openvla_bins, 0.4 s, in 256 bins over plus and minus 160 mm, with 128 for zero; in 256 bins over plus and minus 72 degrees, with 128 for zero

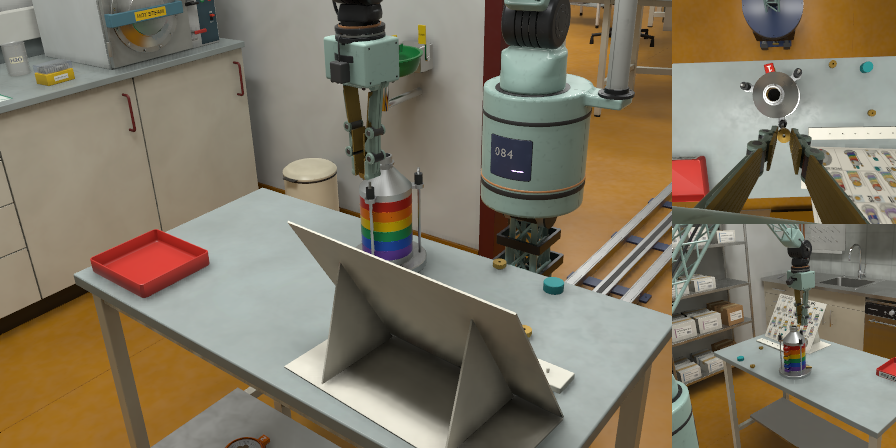R 57 -115 1371, 6 90 42, 62 30 -72, 24. Base. Camera 756, -6 -90 -44

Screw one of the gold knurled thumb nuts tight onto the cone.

132 125 133 128 123 126 23 128 128 128
